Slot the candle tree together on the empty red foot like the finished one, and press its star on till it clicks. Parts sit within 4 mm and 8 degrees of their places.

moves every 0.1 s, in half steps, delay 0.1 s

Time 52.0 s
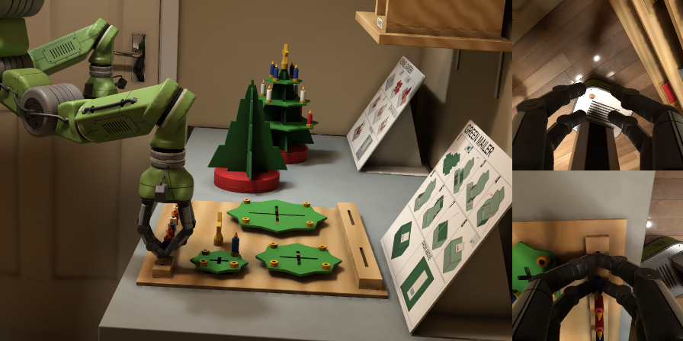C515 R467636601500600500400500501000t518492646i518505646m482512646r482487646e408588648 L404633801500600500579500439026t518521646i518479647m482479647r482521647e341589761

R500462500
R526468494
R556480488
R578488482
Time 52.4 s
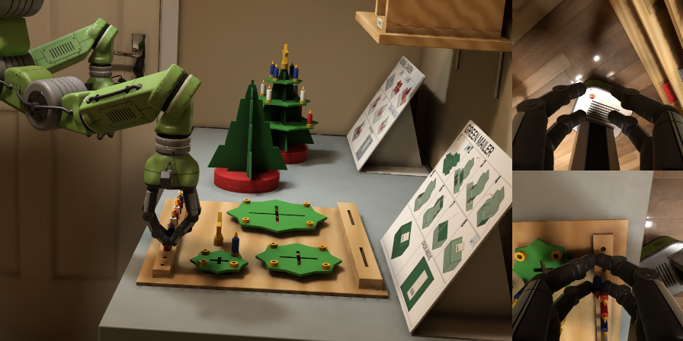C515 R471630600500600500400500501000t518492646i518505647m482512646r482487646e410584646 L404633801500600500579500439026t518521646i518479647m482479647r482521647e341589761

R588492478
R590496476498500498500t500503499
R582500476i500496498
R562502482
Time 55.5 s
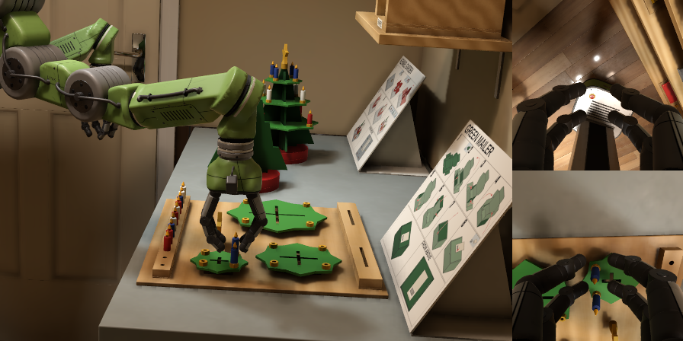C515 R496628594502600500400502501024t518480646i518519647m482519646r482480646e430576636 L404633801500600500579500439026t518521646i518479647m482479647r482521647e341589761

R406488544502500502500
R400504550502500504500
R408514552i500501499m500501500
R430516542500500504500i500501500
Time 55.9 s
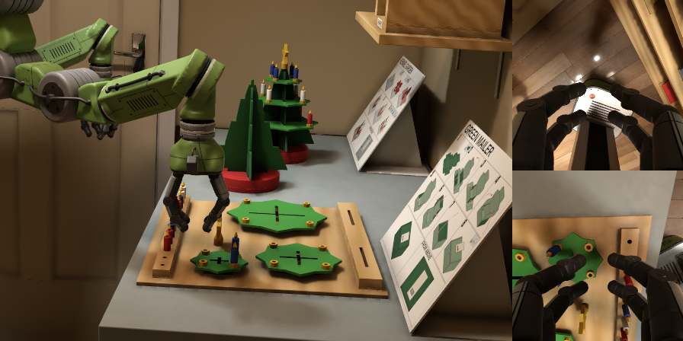C515 R478624603502600500400502501024t518480646i518519647m482520646r482480646e415580645 L404633801499600500579500439026t518521646i518479647m482479647r482521647e341589761

R454516530
R476510516
R490504506
hold
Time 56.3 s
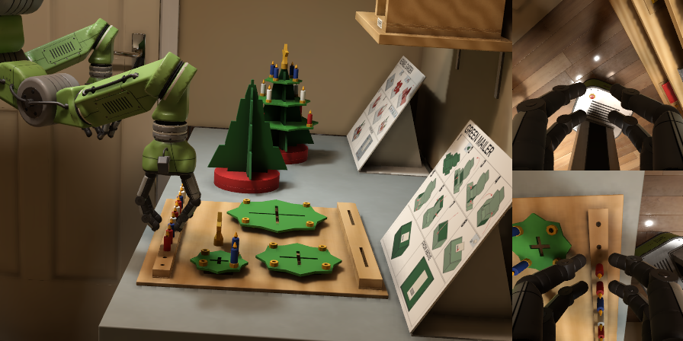C515 R467627610501600499400501501025t518480646i518521647m482521647r482480646e405584652 L404633801500600500579500439026t518521646i518479647m482479647r482521647e341589761

hold
hold
hold
R498518500t500501500i500496499m500497499r500503499
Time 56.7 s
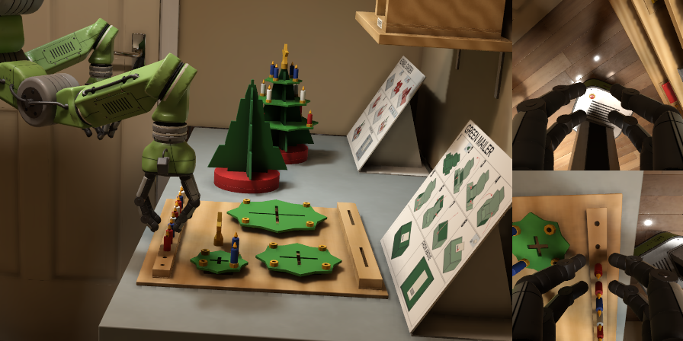C515 R467627610500600500400500501025t518480646i518521647m482521647r482480646e405584652 L404633801500600500579500439026t518521646i518479647m482479647r482521647e341589761

R498538500500498500500t500504499i500493498m500493498r500506498
R498546502t500501500i500499500m500499500r500500501
R498540502t500502499i500496499m500496499r500504499
R496524500500500500500t500500501i500501501m500501501r500499501
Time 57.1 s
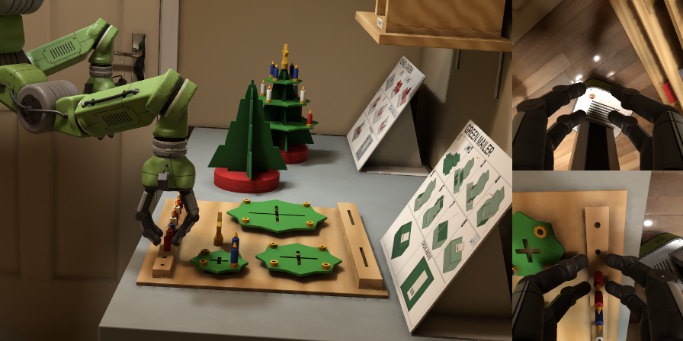C515 R467635610500600500400500500019t518482646i518517646m482517646r482483646e405587652 L404633801500600500579500439026t518521646i518479647m482479647r482521647e341589761

Rt500501500i500497499m500498500r500503499
Rt500503499i500494498m500495498r500506498
Rt500503501i500498501m500498501r500502501
Rt500503501i500498501m500498501r500502501
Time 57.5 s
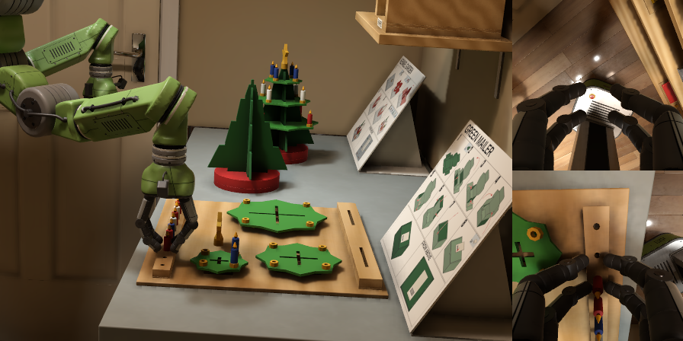C515 R467637610500600500400500500013t518484645i518513645m482514645r482486645e405589653 L404633801500600500579500439026t518521646i518479647m482479647r482521647e341589761

Rt500502501i500499501m500504501r500496501
Rt500505500i500496500
Rt500505500i500496500m500503500r500497500
Rt500505500i500496500
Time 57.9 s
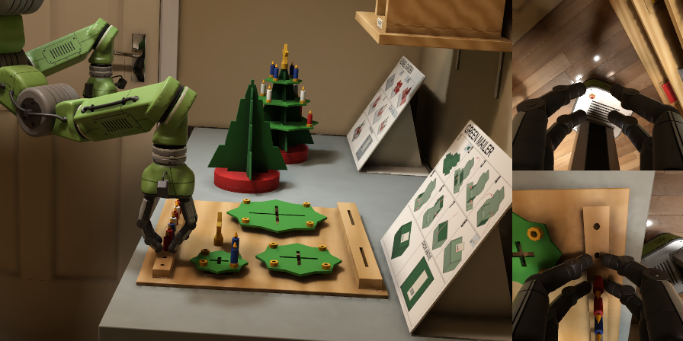C515 R467637610500600500400500500007t518488647i518511646m482517646r482484646e405589653 L404633801500600500579500439026t518521646i518479647m482479647r482521647e341589761

Rt500505500i500496500
Rt500505500i500496500
Rt500504500i500496500
Rt500503498i500496498m500495499r500505499
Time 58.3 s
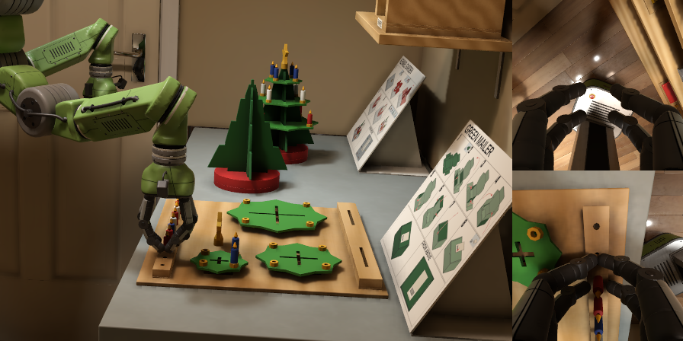C515 R467637610500600500400500500000t518494647i518508647m482518646r482483646e405589653 L404633801500600500579500439026t518521646i518479647m482479647r482521647e341589761

Rt500502499i500497499m500498500r500501500
R498490500i500497500m500496501r500504501
R498480500t500502500m500497501r500503501
R498468502m500496500r500504500
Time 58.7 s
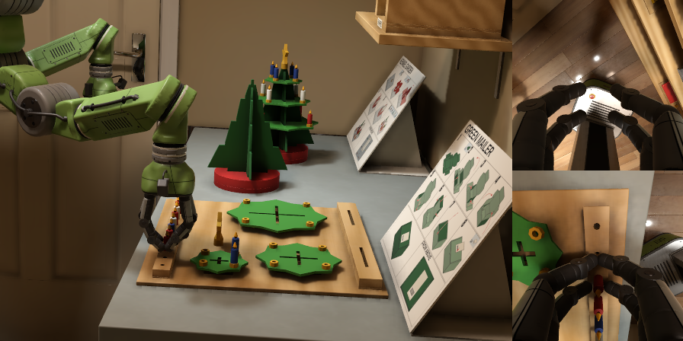C515 R467636610500600500400500500000t518494647i518507647m482515647r482486647e405589653 L404633801500600500579500439026t518521646i518479647m482479647r482521647e341589761

R504460504m500494500r500506500
R532460510500504500500t500504498i500494497m500495498r500505498
R562466518500506500500i500492496m500494497r500506497
R584472528500508500500t500505498i500493497
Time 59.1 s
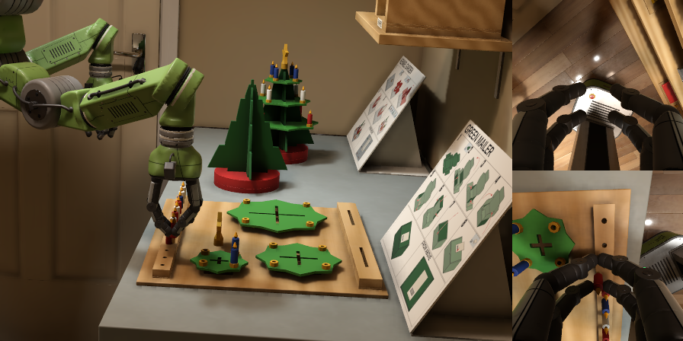C515 R472629611500600500400500502000t518494647i518506647m482513647r482488647e407585652 L404633801500600500579500439026t518521646i518479647m482479647r482521647e341589761

R592476536500510500500
R594482542500510498500r500505498
R590488550500510498500t500504498
R586496558500510498500
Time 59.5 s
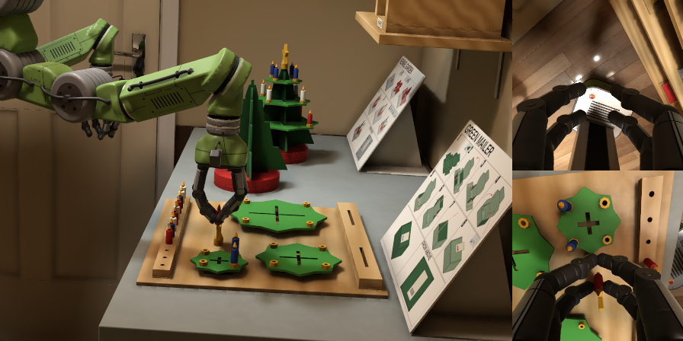C515 R492625619499600500400499509000t518494647i518506647m482513646r482488646e422580650 L404633801500600500579500439026t518521646i518479647m482479647r482521647e341590761

R582502564500510498500
R580506570500510498500i500494497
R576510572500510496500t500503498
R576512574500510496500
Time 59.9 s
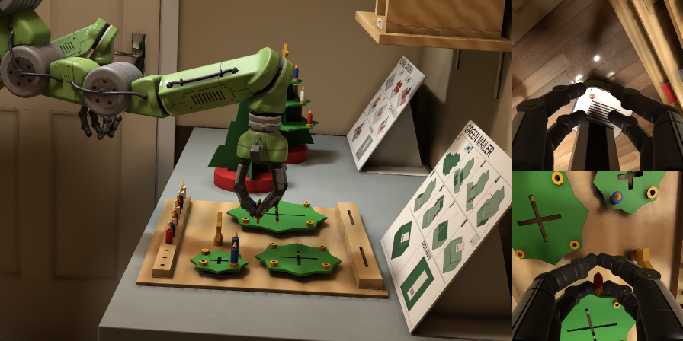C515 R510625633498600500401498516000t518494647i518506647m482513646r482488646e436577653 L404633801500600500579500439026t518521646i518479647m482479647r482521647e341590761

R576512572500510498500
R576512568500510498500i500495498
R572512564500510496500
R556508550500508496500
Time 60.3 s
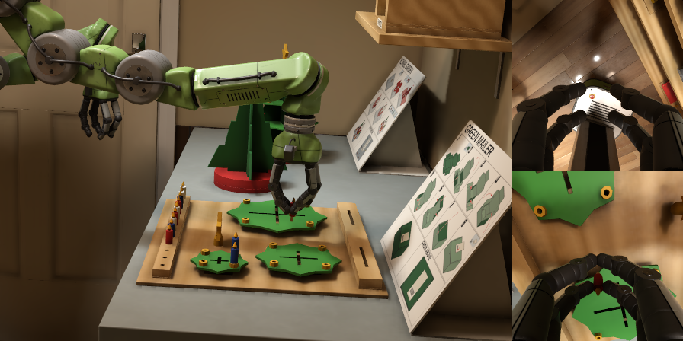C515 R527629648498600500403498523000t518493647i518506647m482513646r482488646e449571658 L404633801500600500579500439026t518521646i518479647m482479647r482521647e341589761

R538504534500506496500t500503498
R518502516i500496498
hold
hold
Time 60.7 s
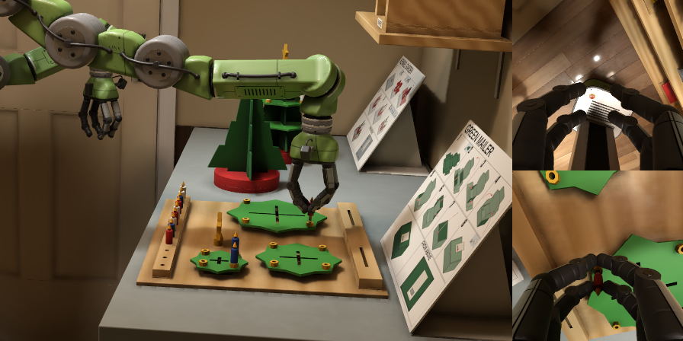C515 R534630654499600499404500527000t518493646i518506647m482513646r482488646e457564662 L404633801500600500579500439026t518521646i518479647m482479647r482521647e341589761

hold
hold
R498504502498500498500t500503499
R498512504496500498500
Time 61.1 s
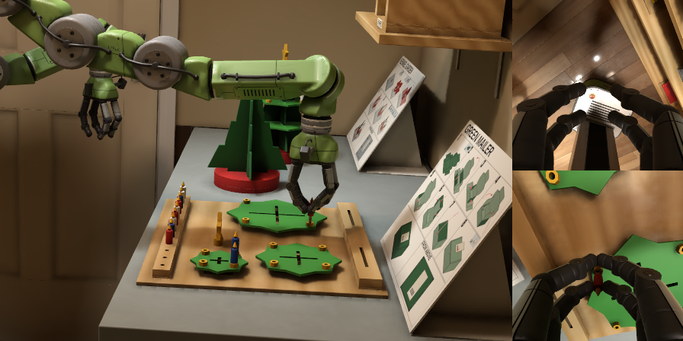C515 R534630654500600499404500527000t518493646i518506646m482513646r482488646e457564662 L404633801500600500579500439026t518521646i518479647m482479647r482521647e341589761

R496514504
R496512502
R496508500
hold
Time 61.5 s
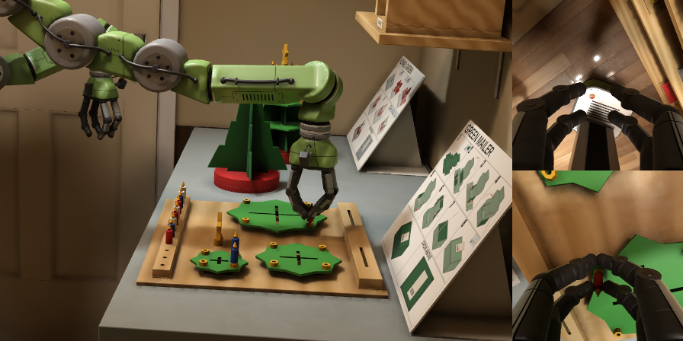C515 R534634655501600498404501527000t518493646i518506646m482513646r482488646e457565663 L404633801500600500579500439026t518521646i518479647m482479647r482521647e341589761

hold
hold
R498498502t500501499i500498499m500496499r500504499
R498500502t500494500i500506500m500500499r500500499
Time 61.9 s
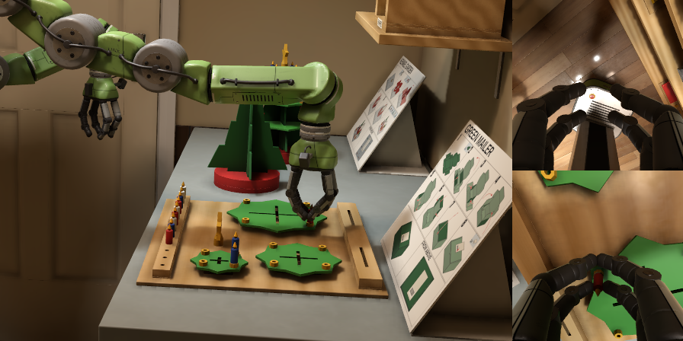C515 R534634655501600498404501527000t518493646i518506646m482513646r482488646e457566663 L404633801500600500579500439026t518521646i518479647m482479647r482521647e341589761

Rt500488500i500513500m500505500r500495500
R496502500t500487500i500515500m500506500r500494500
R496500500r500494500
R496492500t500497500i500505500r500497500
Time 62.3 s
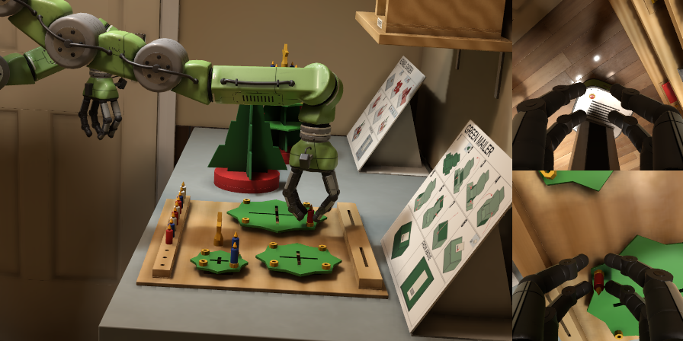C515 R534634655501600498404501527021t518481646i518518646m482517646r482483646e457565663 L404633801500600500579500439026t518521646i518479647m482479647r482521647e341589761

R494472500t500499500r500498500
R488454498498498500500
R466450482498492500500t500501500
R438456466500486500500t500499500i500499500m500499500r500501500
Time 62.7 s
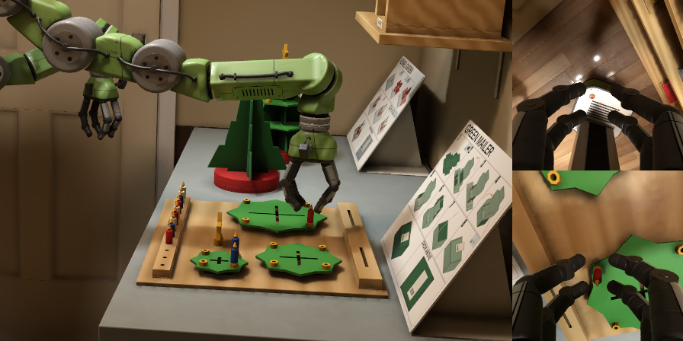C515 R533628654501600497403502525026t518479646i518520646m482519646r482481646e456566663 L404633801500600500579500439026t518521646i518479647m482479647r482521647e341589761

R416464452502482500500t500504499i500494498m500493498r500507498
R404470444502480502500t500501500i500499500m500499500r500501500
R396478444502478504500m500502501r500498501
R394486446500478504500t500499501m500504501r500496501
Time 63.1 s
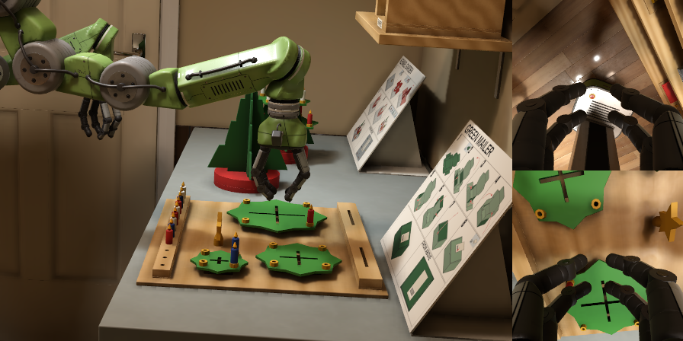C515 R515621644502600498401502512021t518481646i518518646m482516646r482484646e442575659 L404633801500600500579500439026t518521646i518479647m482479647r482521647e341589761

R394496448500478502500
R394504450500478502500i500501500m500502500r500498500
R394512450502478504500r500499500
R394520448502478504500
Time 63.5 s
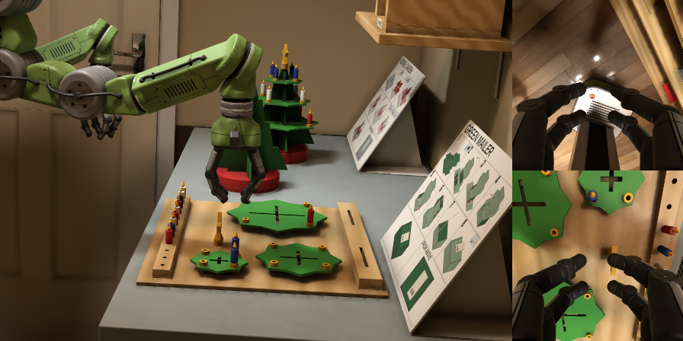C515 R493620633502600499400502496023t518480647i518519646m482520647r482480647e424580656 L404633801500600500579500439026t518521646i518479647m482479647r482521647e341589761

R398524446500478504500
R406526448500478504500
R424524458500482504500
R446518472500488502500
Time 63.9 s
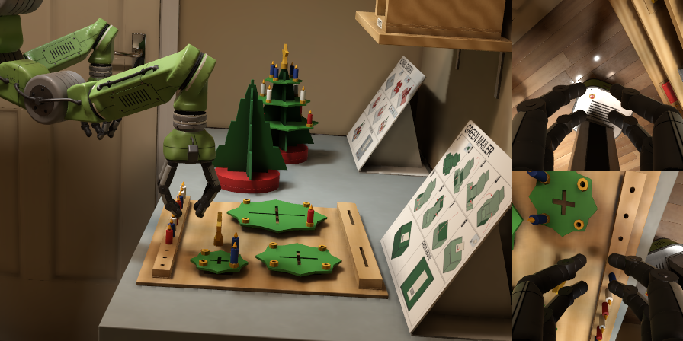C515 R473625622501600500402501481024t518480647i518520646m482520647r482480647e408583656 L404633801500600500579500439026t518521646i518479647m482479647r482521647e341589761

R472508486500494502500
R490502496
hold
hold
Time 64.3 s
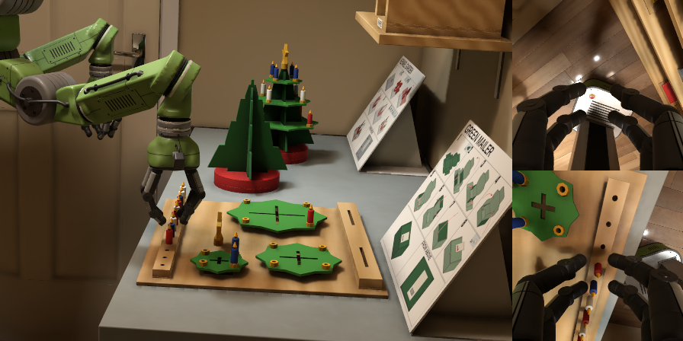C515 R468627619500600500403500477024t518480647i518520646m482520647r482480647e404584656 L404633801500600500579500439026t518521646i518479647m482479647r482521647e341589761

hold
R498518500e496502502 Le500502500
R498540500498500500500t500503500i500498500m500497500r500503500
R498548500t500503499i500497499m500495499r500504499
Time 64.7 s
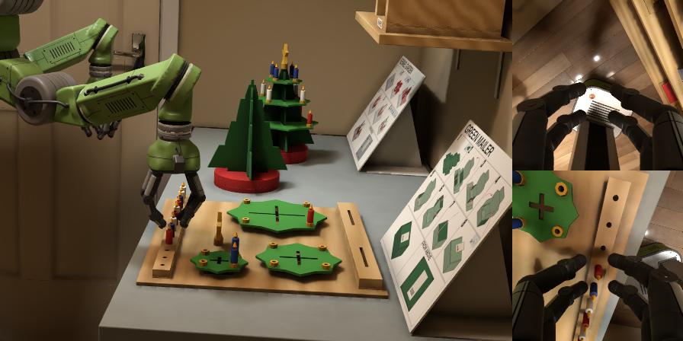C515 R468630619500600500403500477024t518480647i518520646m482520647r482480647e403584656 L404633801500600500579500439026t518521646i518479647m482479647r482521647e341590761

R498540500t500505498i500493498m500492497r500508497
R498524500t500501500i500500501m500499500r500501500
Rt500503499i500497499m500496499r500504499
Rt500498501i500502501m500503501r500497501
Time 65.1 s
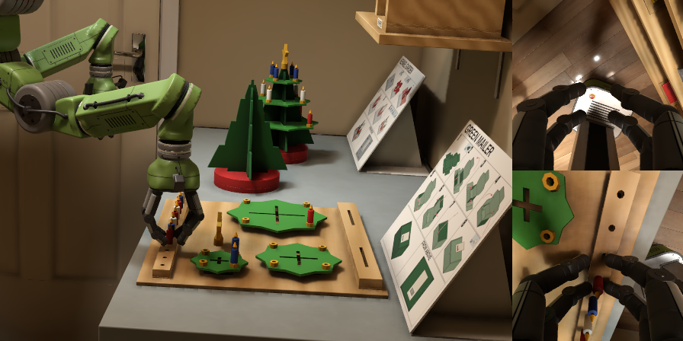C515 R469637619500600499403500477016t518484646i518516646m482515645r482485645e403588657 L404633801500600500579500439026t518521646i518479647m482479647r482521647e341590761

Rt500501501i500499501m500500501r500500501
Rt500502501i500498501m500498501r500502501
Rt500504501i500496501
Rt500505500i500495500m500495500r500504500
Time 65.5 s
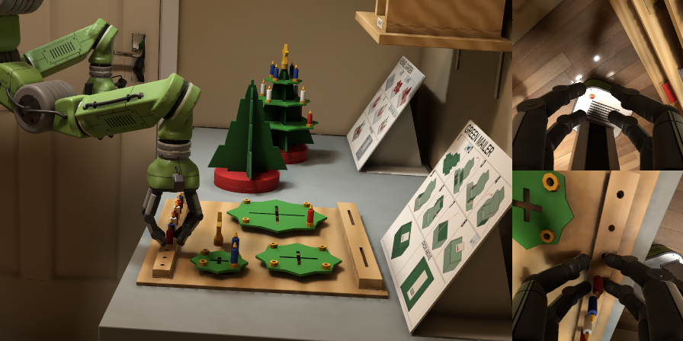C515 R468637619500600499403500477014t518486647i518515647m482514647r482485646e402588657 L404633801500600500579500439026t518521646i518479647m482479647r482521647e341590761

Rt500505500i500495500m500495500r500505500
Rt500506500i500494500m500500499r500499500
Rt500505500i500495500m500500499r500499500
Rt500505500i500495500
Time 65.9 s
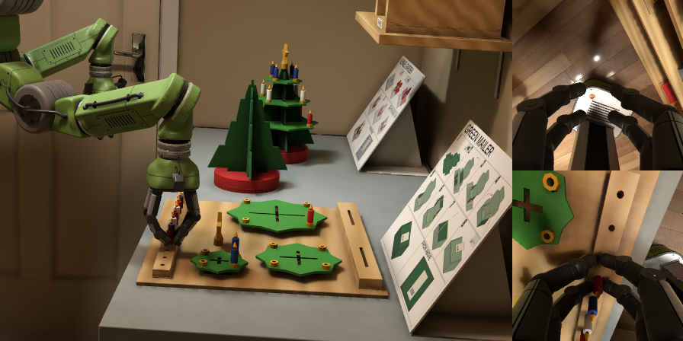C515 R468637619500600499403500477001t518492647i518509647m482513647r482486647e402588657 L404633801500600500579500439026t518521646i518479647m482479647r482521647e341590761

Rt500502499i500497499m500496499r500505499
R498492500t500504497i500493496m500491497r500510496
R498482500t500502498i500496497m500494498r500507498
R498466502
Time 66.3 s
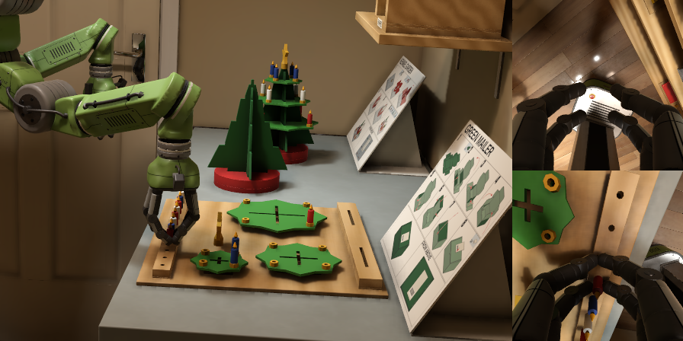C515 R468636619500600499403500477000t518494646i518507646m482512646r482487646e403588657 L404633801500600500579500439026t518521646i518479647m482479647r482521647e341590761

R502456506
R520452526500508500500
R540452550500516500500
R556454566500520500500
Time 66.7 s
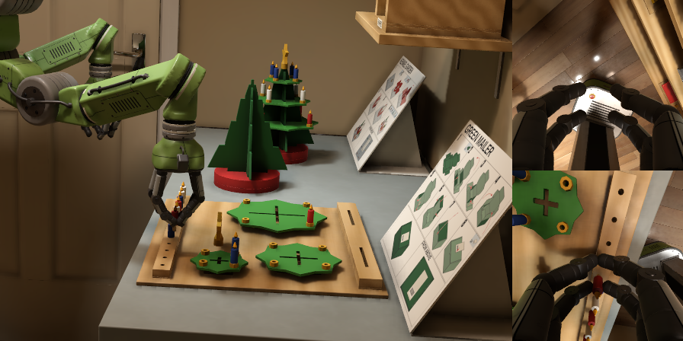C515 R471628623500600499402500481000t518494646i518507646m482512646r482487647e404584657 L404633801500600500579500439026t518521646i518479647m482479647r482521647e341590761

R564458574502524500500
R568466578502524500500
R568474580500524500500
R568486582500526498500e552484520 Le500502500
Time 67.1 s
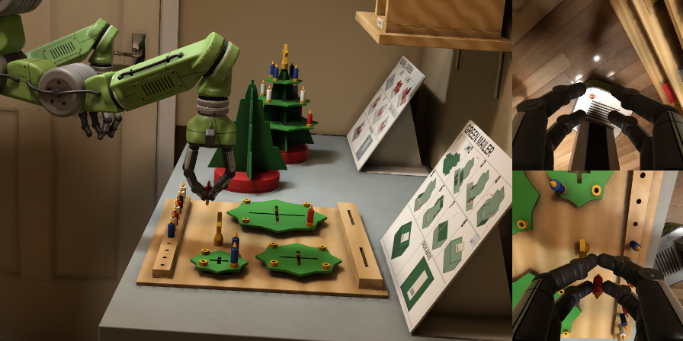C515 R486620639499600499400499497000t518494646i518507646m482512646r482487647e414580659 L404633801500600500579500439026t518521646i518479647m482479647r482521647e341590761

R570496582502526498500
R572504582502524498500
R574510580500524498500
R574516578500524498500
